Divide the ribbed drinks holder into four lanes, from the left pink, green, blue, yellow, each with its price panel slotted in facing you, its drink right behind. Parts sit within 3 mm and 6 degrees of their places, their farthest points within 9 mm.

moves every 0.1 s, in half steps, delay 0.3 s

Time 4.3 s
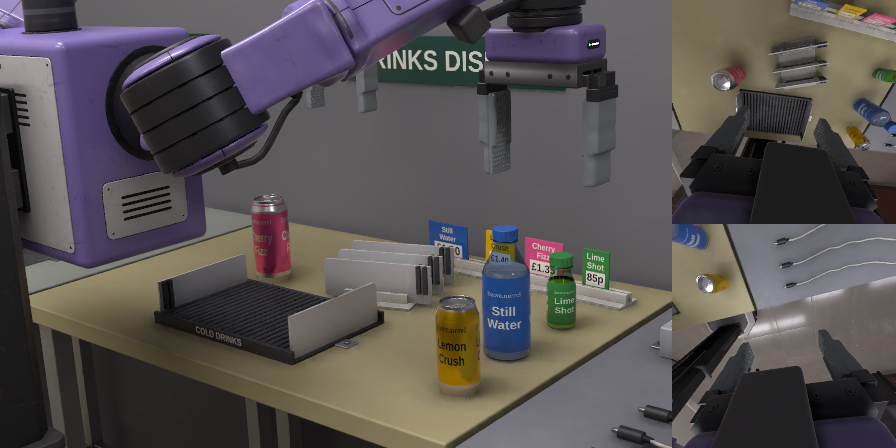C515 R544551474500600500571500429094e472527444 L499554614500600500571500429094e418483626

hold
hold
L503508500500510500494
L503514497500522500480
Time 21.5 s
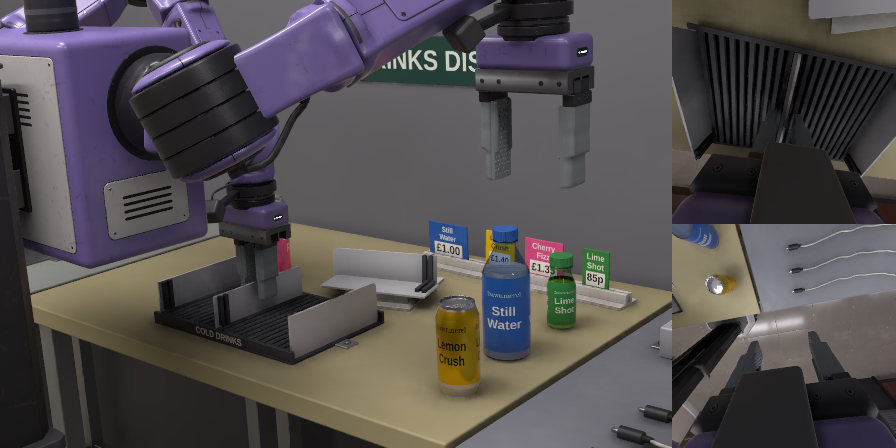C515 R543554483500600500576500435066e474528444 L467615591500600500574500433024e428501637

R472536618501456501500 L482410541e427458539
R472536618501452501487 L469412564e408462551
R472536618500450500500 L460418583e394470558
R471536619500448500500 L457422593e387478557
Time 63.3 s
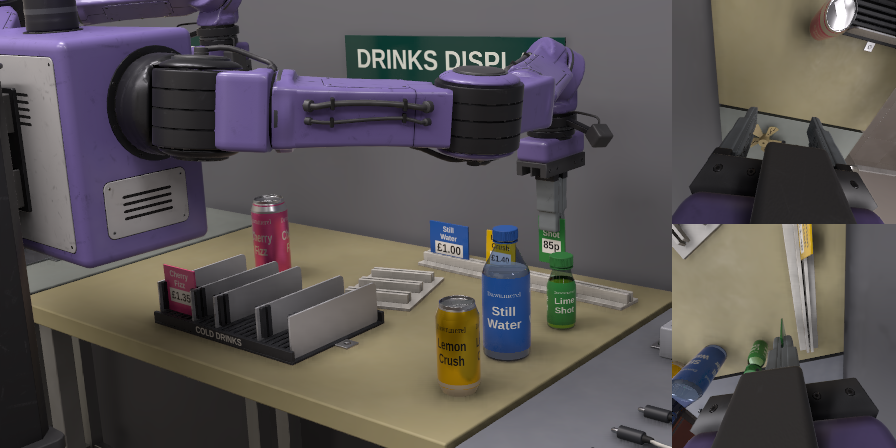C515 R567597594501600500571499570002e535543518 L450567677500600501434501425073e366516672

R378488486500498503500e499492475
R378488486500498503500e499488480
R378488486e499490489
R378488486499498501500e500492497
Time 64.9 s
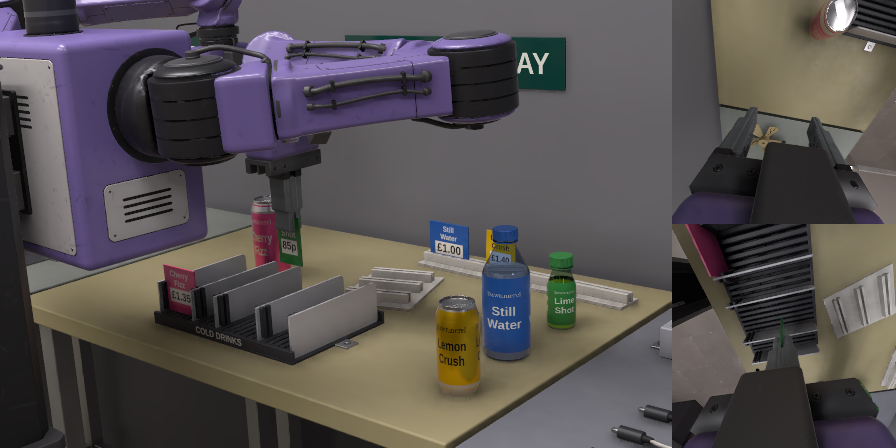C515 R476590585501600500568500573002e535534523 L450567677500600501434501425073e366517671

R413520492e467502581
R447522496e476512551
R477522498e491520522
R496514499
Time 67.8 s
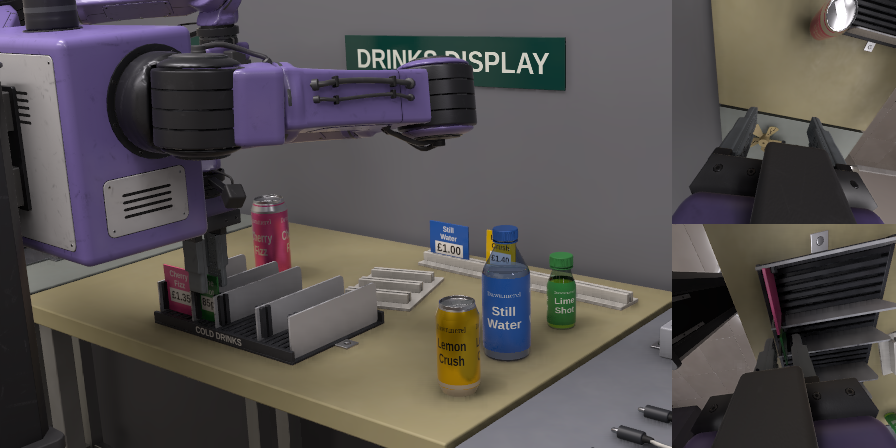C515 R450608582500600500567500574024e527543549 L450567677500600501434501425073e366516672

R568448529e527478443
R598470540500502500500e530494428 Le500504500
R613484545e525506428
R614492547e519510434
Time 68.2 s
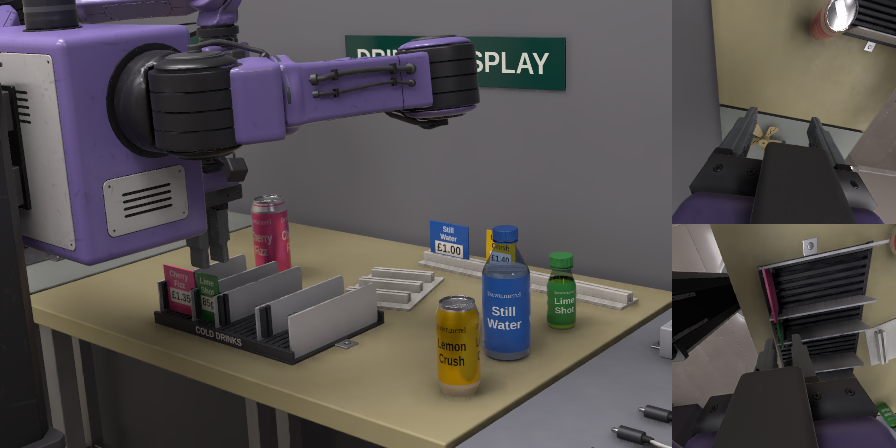C515 R452598583500600500567500574024e528536547 L450567677500600501434501425073e366516672

R613492548499502499500e513508450
R611496547e509510460
R611498547e507510468
R613500545501502499500e503508479
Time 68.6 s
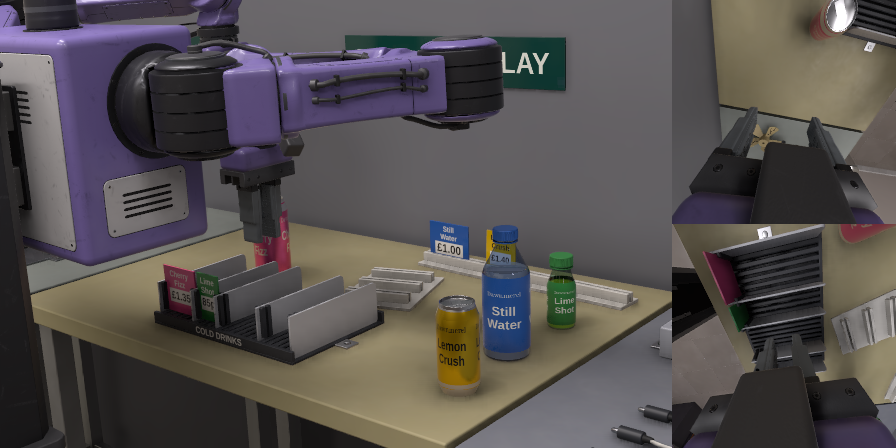C515 R472594591499600500567500574024e533536533 L450567677500600501434501425073e366516672

R614502547501504499500e502510486
R614502547e500510497
R613502548e499514504
R613504548501502499500
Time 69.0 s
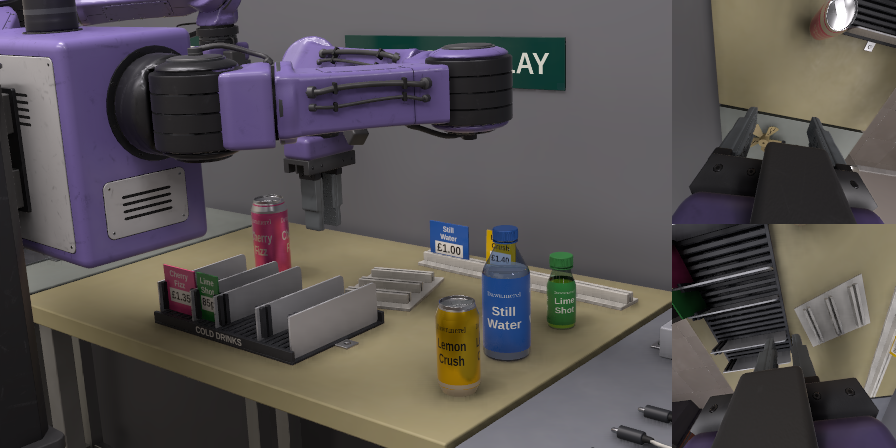C515 R493593600499600500568501573024e534538527 L450567677500600501434501425073e366516672

R613506548
R611508547501502499500e494510527
R610510548501502499500e491514540
R610512548e488514546
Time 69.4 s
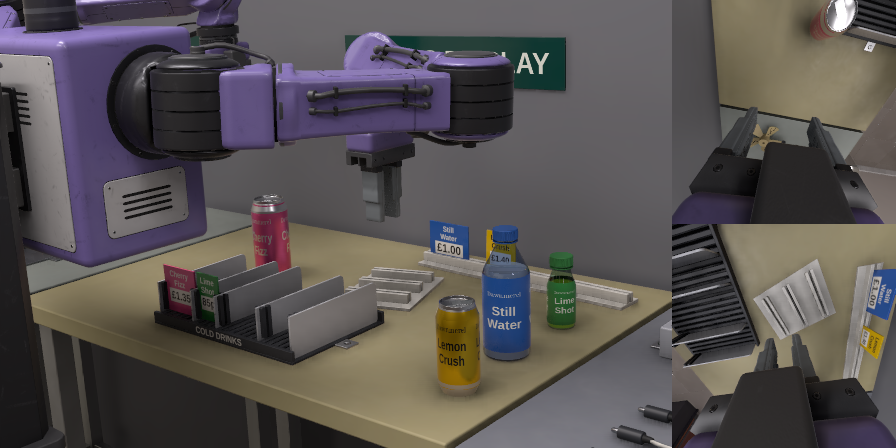C515 R515593609499600500569501572024e534540527 L450567677500600501434501425073e366516672

R612514549501502499500e483514555
R606520547e479514562
R597522545501502499500e474512568
R574526534
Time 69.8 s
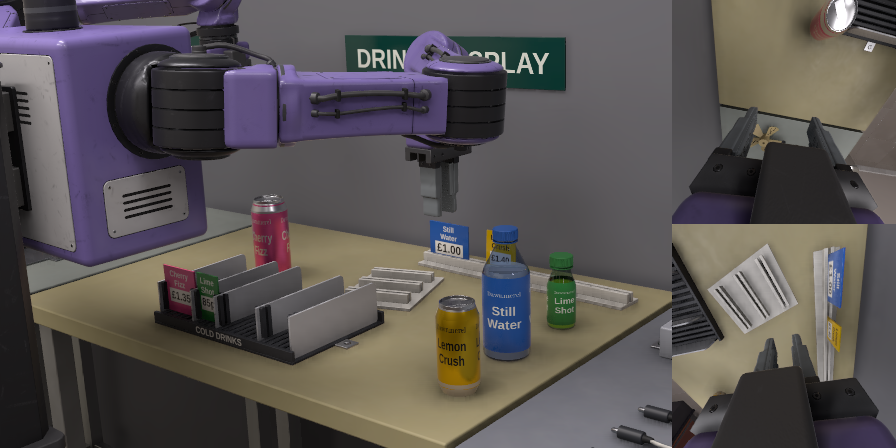C515 R536595617499600500570501571024e533542534 L450567677500600501434501425073e366516672

R544526520
R519522509
R504512504
R501504501500502497500
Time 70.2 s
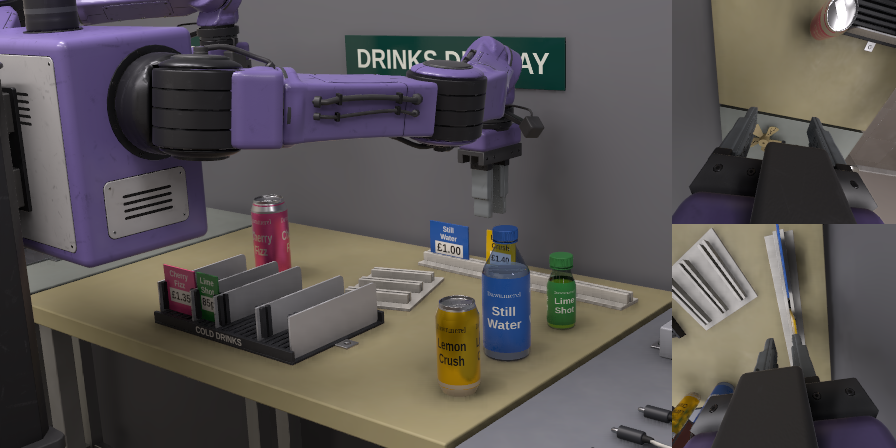C515 R554599625498600500571501571024e528544546 L450567677500600501434501425073e366516672

hold
hold
hold
hold
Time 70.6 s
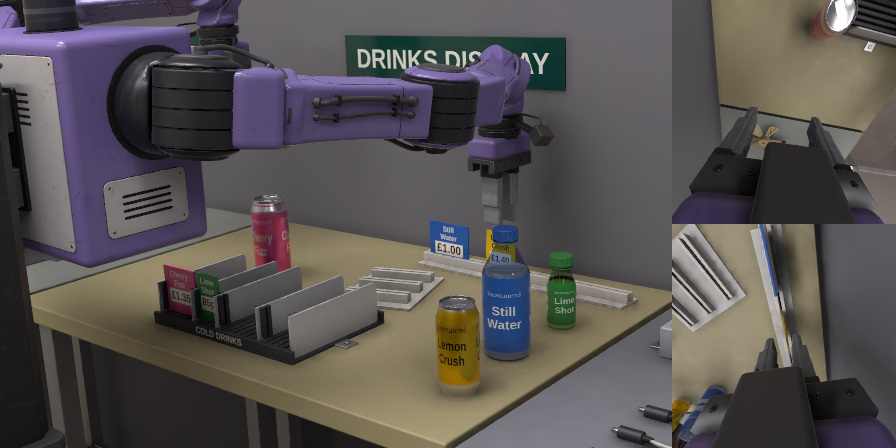C515 R557602626500600500571500570024e527545548 L450567677500600501434501425073e366516672

R500512500500498500500
R499526501
R499540501500498500500
R500542500
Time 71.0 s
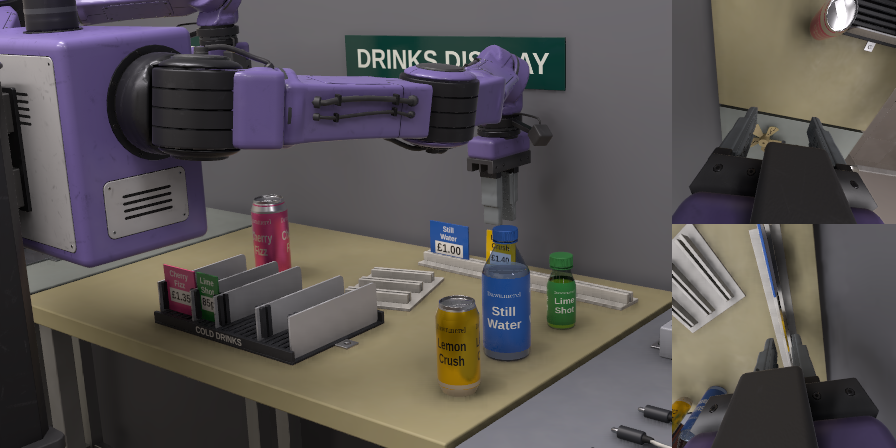C515 R557602626500600500571500570024e527545548 L450567677500600501434501425073e366516672

R500534500
R499520499
hold
R500502500
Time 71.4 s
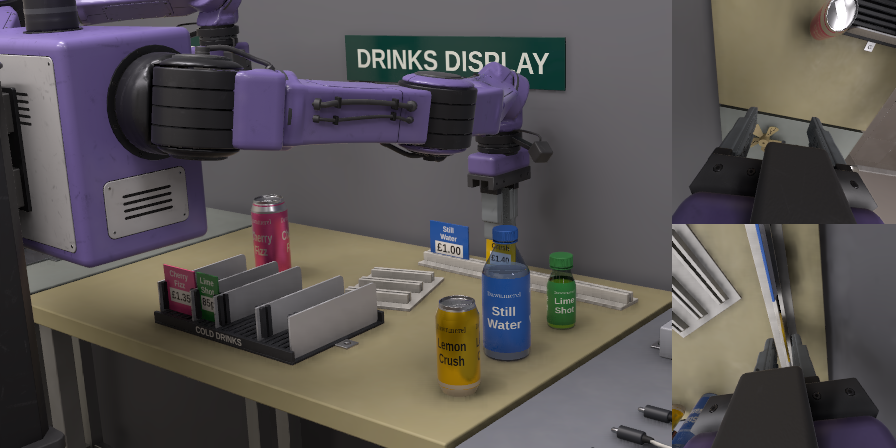C515 R557609626500600500571500571024e526547548 L450567677500600501434501425073e366516672

hold
R500500500500500500476
hold
hold
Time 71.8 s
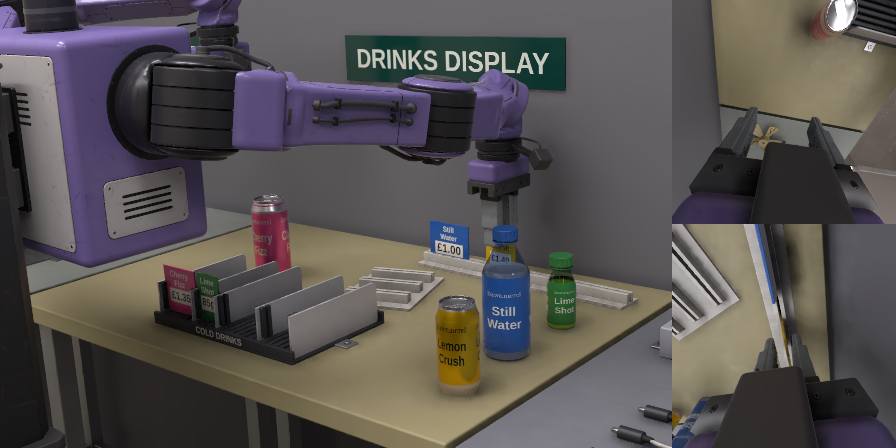C515 R557611626500600500571500571024e526548549 L450567677500600501434501425073e366516672

hold
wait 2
R500488500
R499472499e503498494
R485448492500498500500e512486481
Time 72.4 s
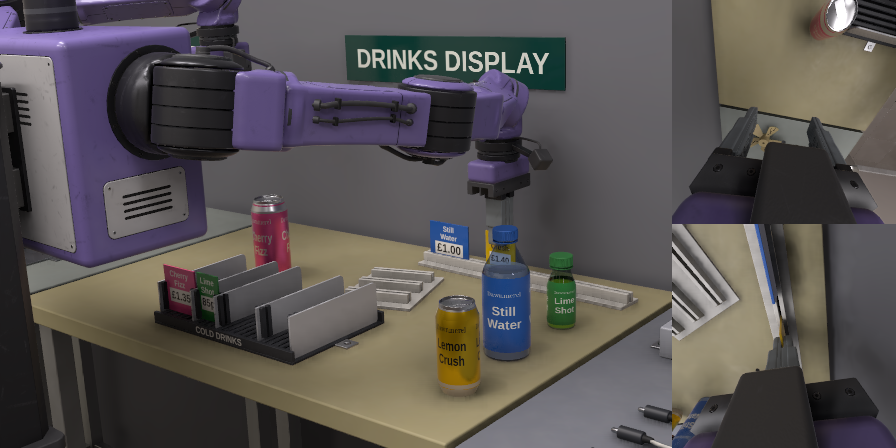C515 R557611626500600500571500571002e526548549 L450567677500600501434501425073e366516672

R468436485500496500500e520476466
R438438471500494500500e527474443
R410452456499490501500e528478431
R392464446499488501500e525488431
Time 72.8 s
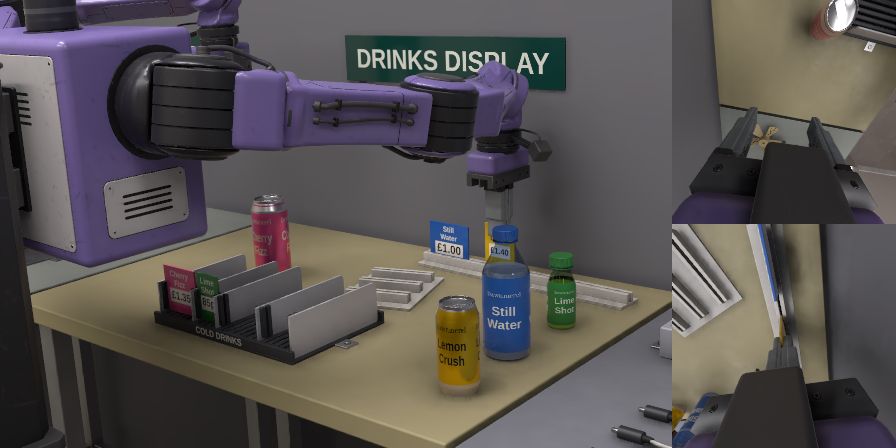C515 R556606626500600500570500571002e527547547 L450567677500600501434501425073e366516672

R387472444499486501500
R387478444499484501500
R385482445497484503500
R385484445497484503500e507488466
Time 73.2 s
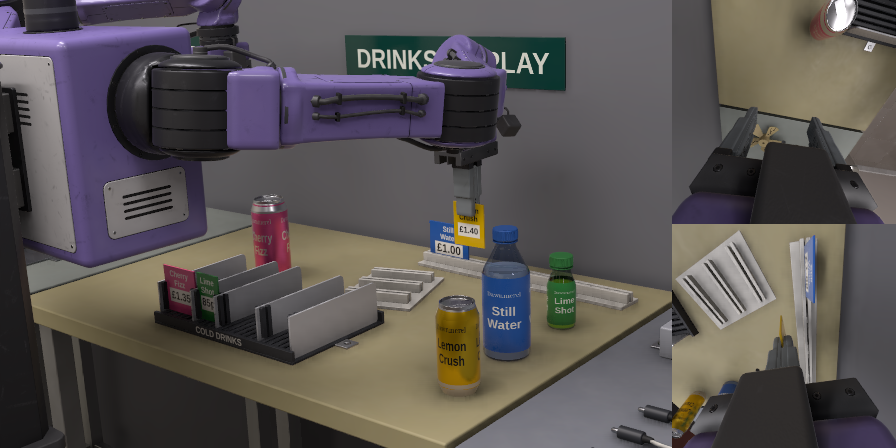C515 R542596619501600501566499575002e532543535 L450567677500600501434501425073e366516672

R385484445497482503500e506490470
R385486442499482501500e503496476
R385488442499482501500
R385490445499484501500
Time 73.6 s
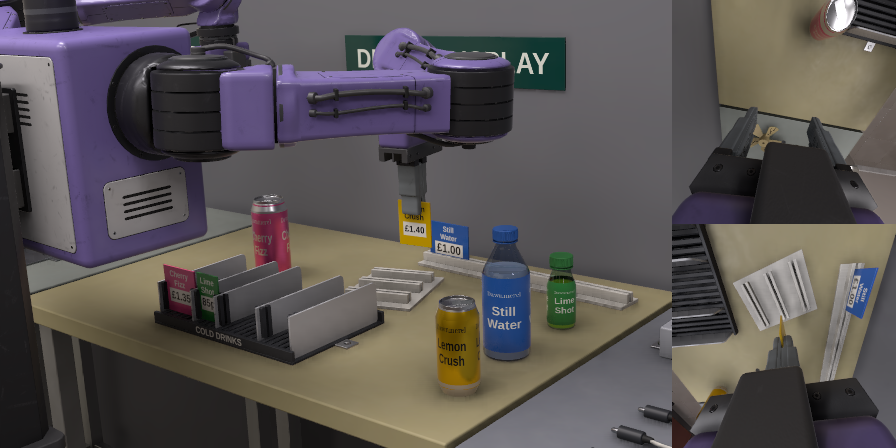C515 R521592609501600501559499581002e534540526 L450567677500600501434501425073e366516672

R385494445499484501500
R385496445499484501500e499492513
R385500445497484503500e498498523
R391504448497488503500e496498531
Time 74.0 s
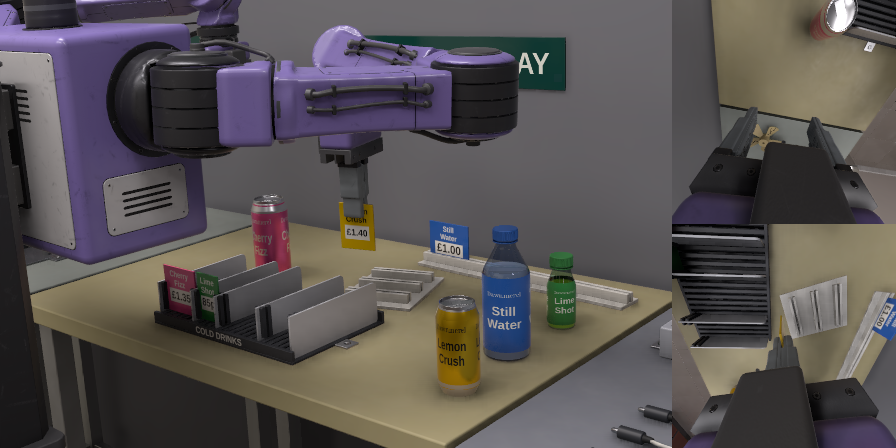C515 R497590598501600501548499588002e535537523 L450567677500600501434501425073e366516672

R404508454499490501500e495496538
R430514464
R456518477499496501500
R480514490
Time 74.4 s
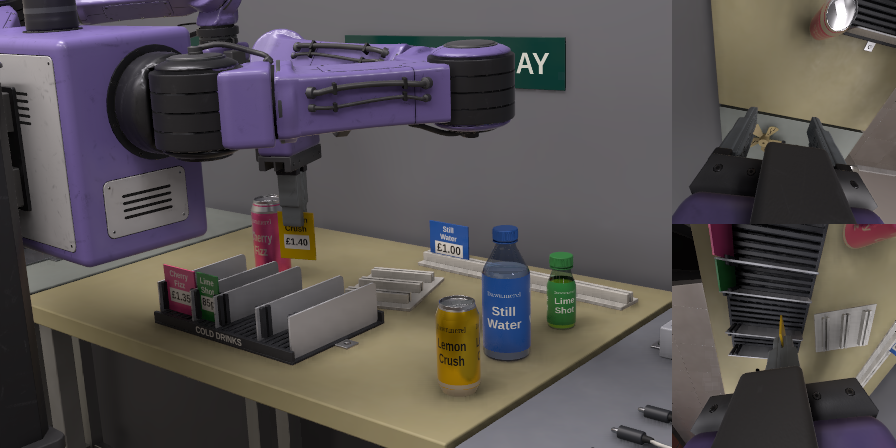C515 R479589589501600500541500591002e534536526 L450567677500600501434501425073e366516672

hold
hold
hold
B500500499
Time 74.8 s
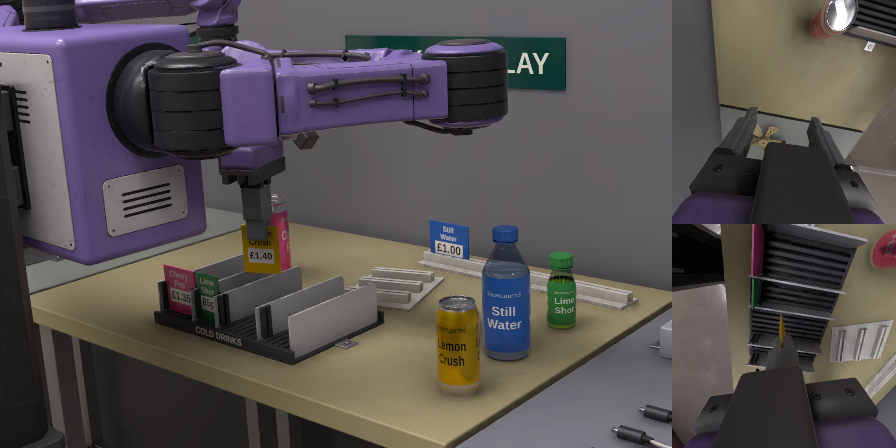C515 R469592584500600500538500593002e533537531 L450567677500600501434501425073e366516672

B500500491
B499500475
R501500499 B498500457
L506500497 B497500443
B496500436
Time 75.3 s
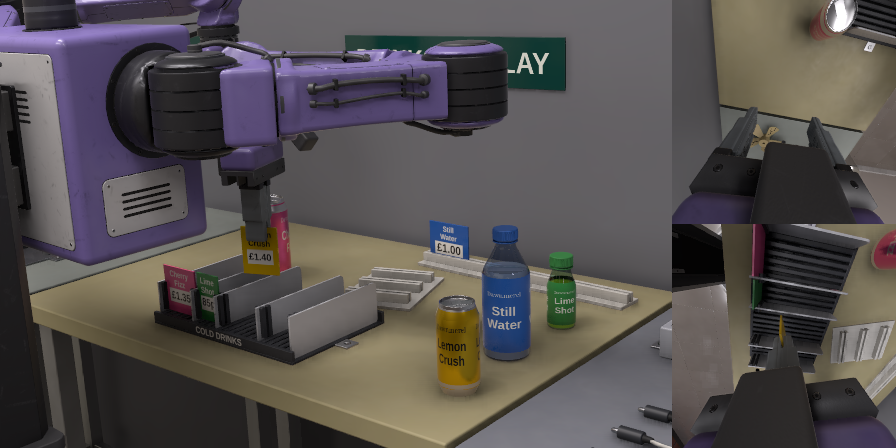C515 R469592584500600500538500592002e533537530 L451567676500600501434501425073e367516672

R501500496 L503498497 B496500433
L499498499 B497500436
B498500444
B498500458
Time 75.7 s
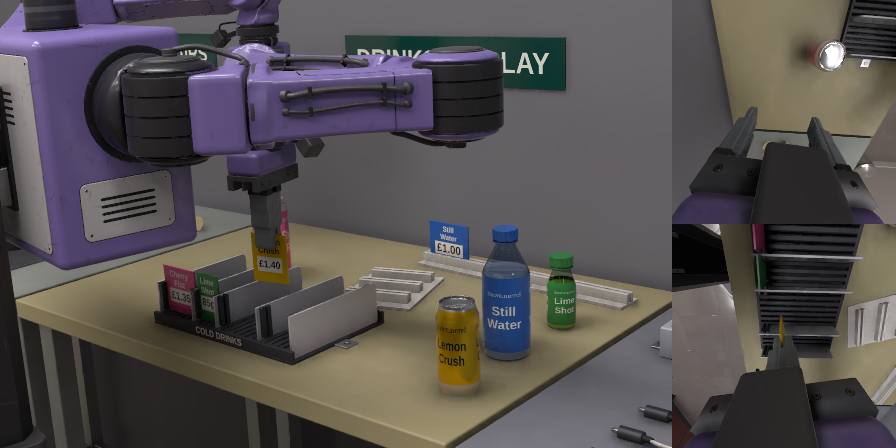C515 R473592573500600500552500585002e528537510 L470567667500600501423501436073e386516676

B498500474
R497498503 L497500503
L494500503
hold
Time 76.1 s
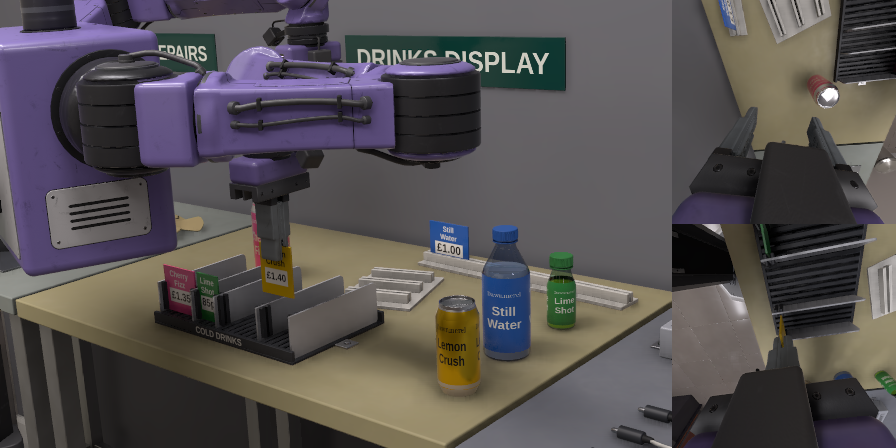C515 R476592560500600500566500575002e519537489 L489567654500600501413501450073e408516677

hold
hold
R501500499
hold
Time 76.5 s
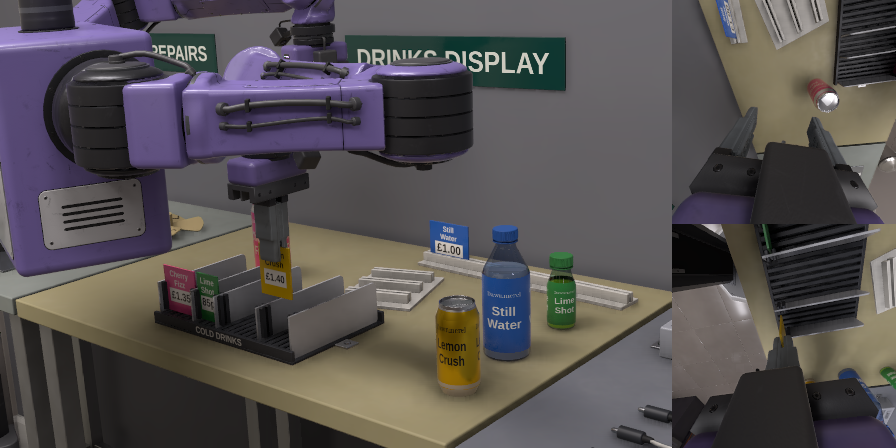C515 R475592559500600500567500574002e518537487 L490567653501600501413501452073e409516677

hold
R499508501
R500518500
R500524500
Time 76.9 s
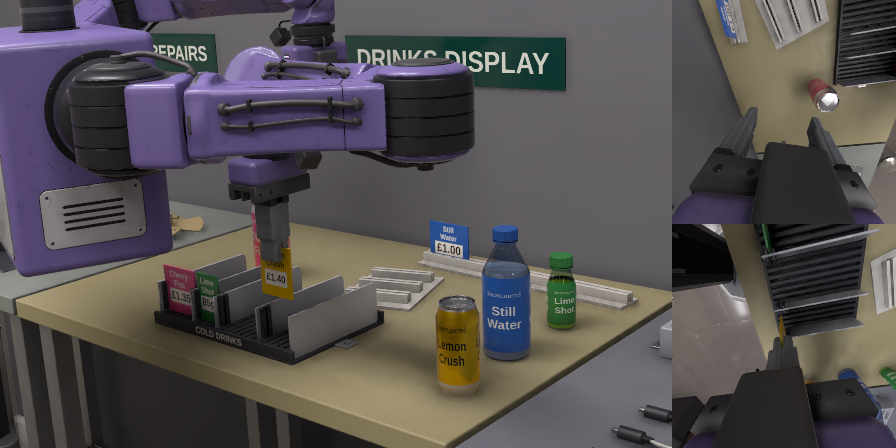C515 R476592559500600500567500574002e518537487 L490567652501600501413501452073e409516677

R500526500
R500534500
R500540500e497530500
R500546500e497536497
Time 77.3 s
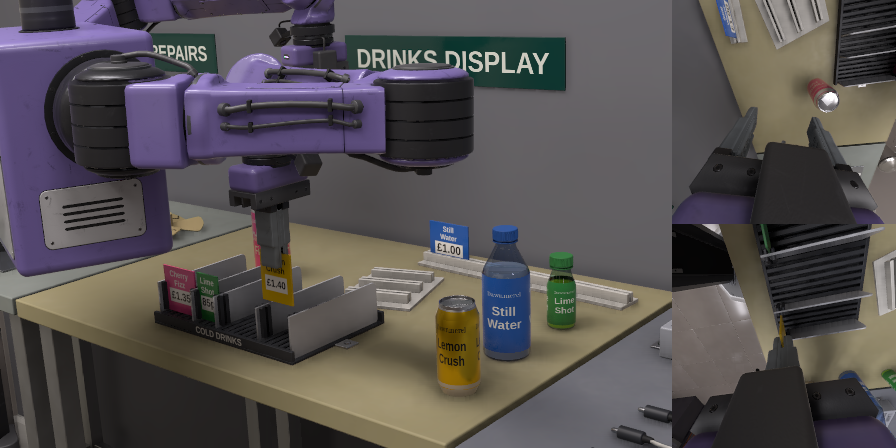C515 R476595559500600500567500574002e518538487 L490567653501600501413501452073e409516677

R500548500e496538499
R500540500
R500526500
R500512500
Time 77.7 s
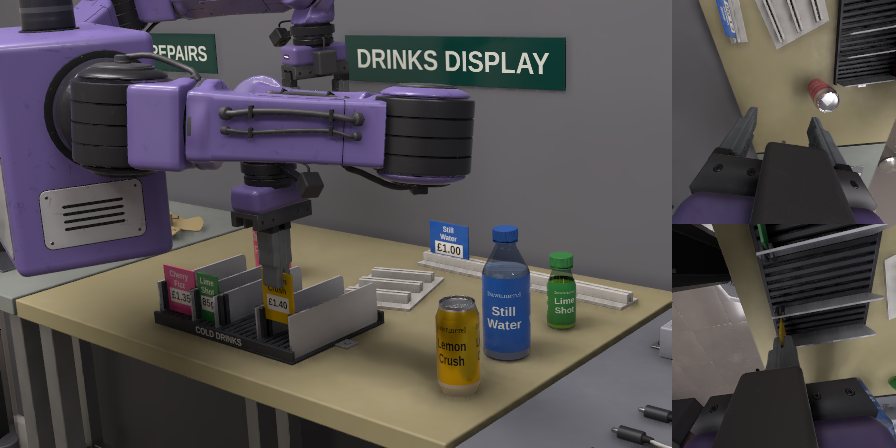C515 R475602559500600500567501574002e518543487 L490567653501600501413501452073e409516677

hold
hold
R500502500500500500522 L513506498500498500493
R500500500 L528514496500498500474
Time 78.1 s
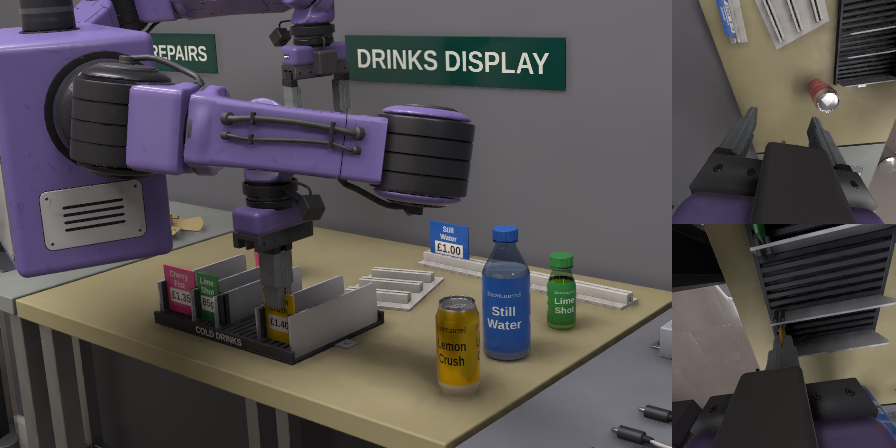C515 R476608559500600500567500574002e518547487 L490567652501600501413501452073e409516677

R500488500 L553528492500494500500
R501470499 L576540488500490500477
R507442495e503462494 L594552485500486500500
R515418489e502448480 L605558482501484499500
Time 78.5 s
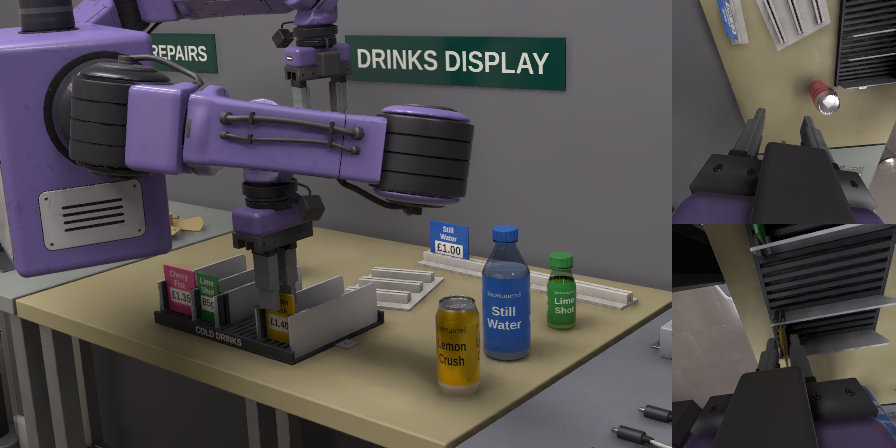C515 R475608559500600500567500574024e518547487 L492568652500600501413501451047e411516676

R537408474e495444449 L608562482501482499500
R560410457e483450420 L608566482501480499500e601536445
R578418444e472460402 L608568482500480497500e596546438
R585424439e465468401 L607572480500480497500e593554427
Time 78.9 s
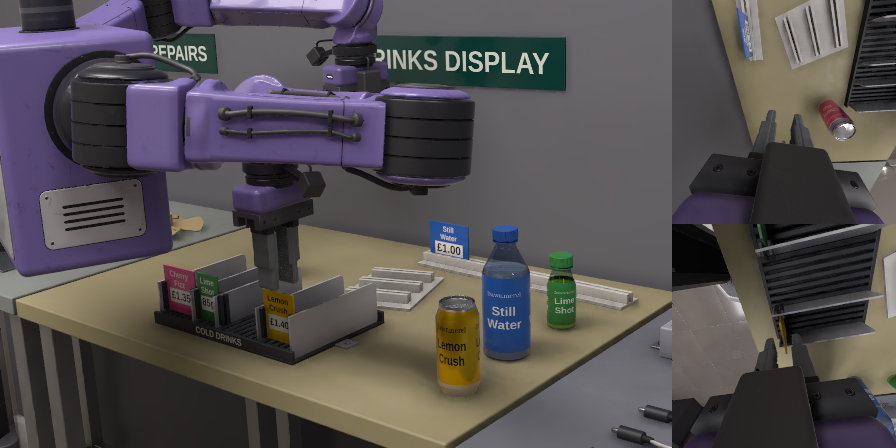C515 R477598559500600500567500574024e518541486 L508577650500600500417500444024e427517671

R589428437e460474407 L595570484500484497500e585554423
R592432437e457482416 L579570487501488499500e570554423
R592438434 L552558493503492497500e548544444
R593442433 L528544496
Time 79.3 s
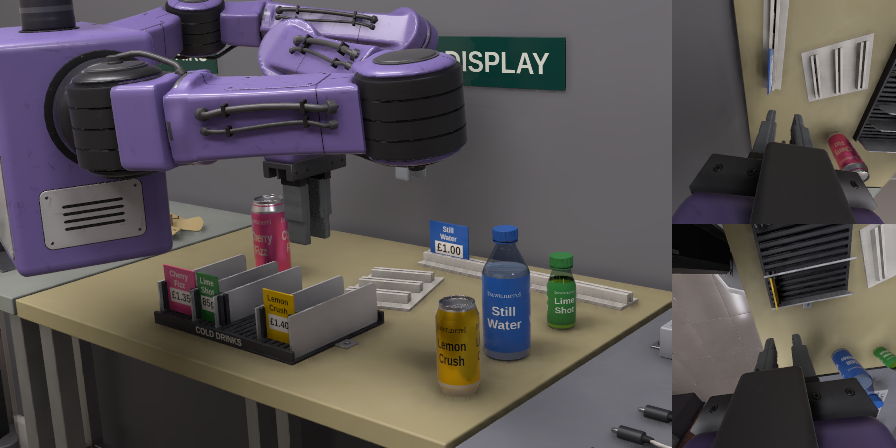C515 R489583549500600500567500574024e513533469 L528589646499600500425500434024e446525659

R592450434 L511522499500498497500
R583464440
R561484456
R541502472
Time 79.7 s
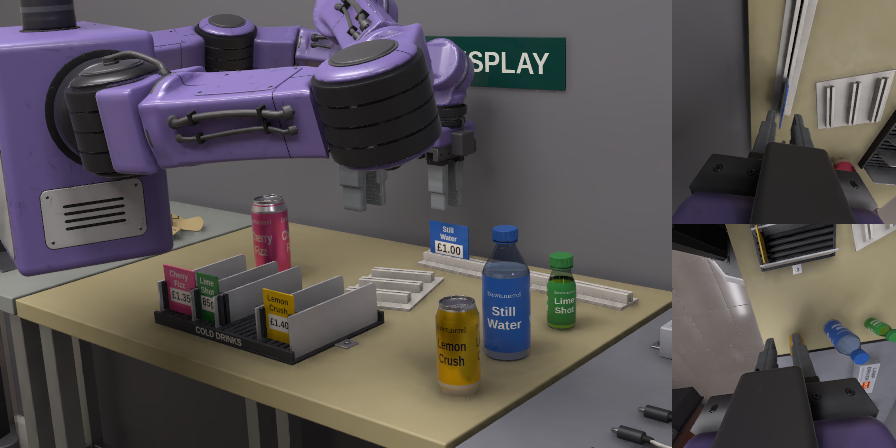C515 R506570537500600500567500574024e505530455 L539601644500600501429500430024e456533647

R521508486 L500500500
hold
hold
hold
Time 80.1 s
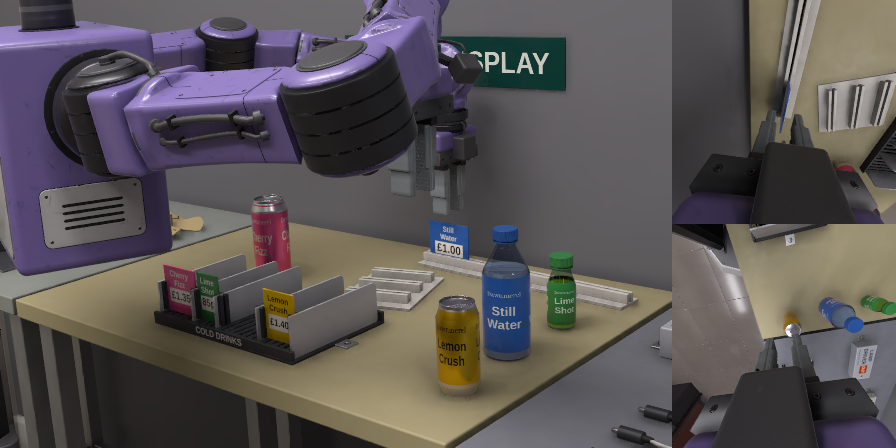C515 R519566529500600500567500574024e501530449 L539602644500600500429500430024e456534647

L497514500
L497528500
L497540500
L500542500
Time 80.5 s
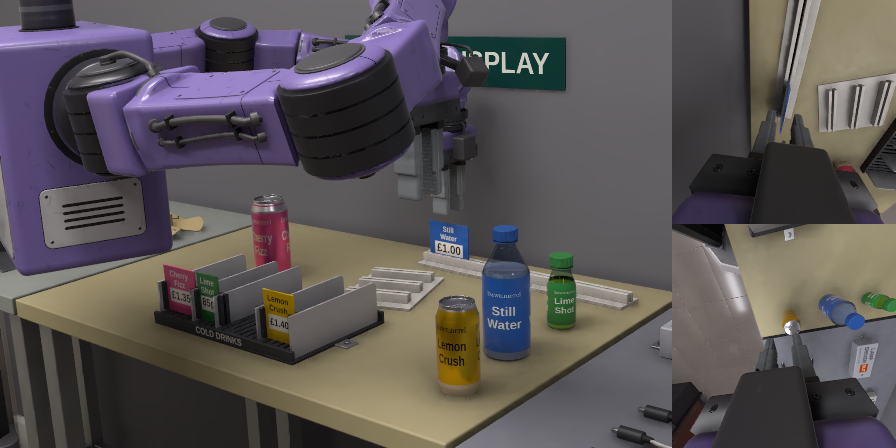C515 R520567528500600500567500574024e500530448 L539602644500600500429500430024e456534647

L500534500
L499522501
hold
hold
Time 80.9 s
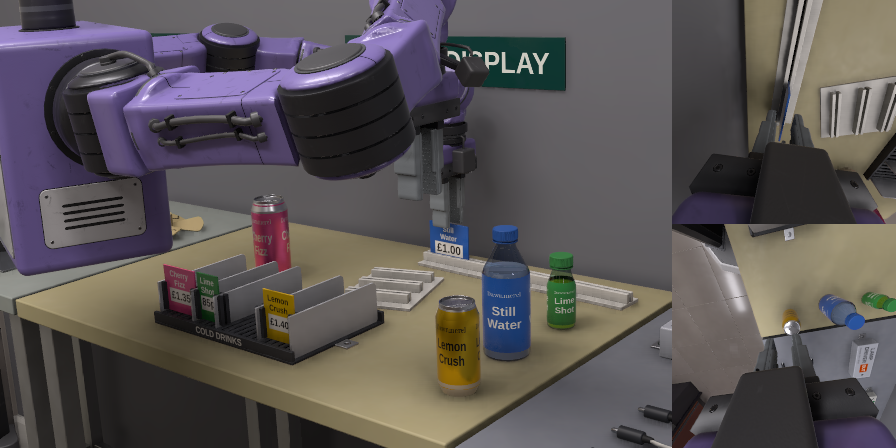C515 R520567528500600500567500574024e500530448 L539608644500600500429500430024e456537646

hold
L500500500500500500476
hold
hold
